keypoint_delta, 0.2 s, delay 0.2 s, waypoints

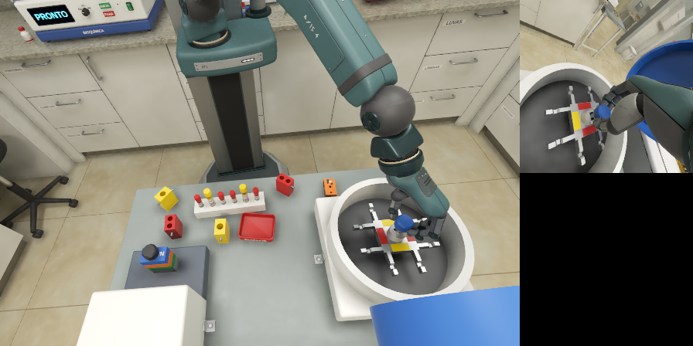R 243 486 226, -9 99 -8, 70 1 -71, 24, tips 16 27 124, 24 66 125, 6 67 125. Base. Camera 669, -7 80 60, 100 8 0

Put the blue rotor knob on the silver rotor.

R497511497519500498496500516t501511498i499496499m500496499 B500500500
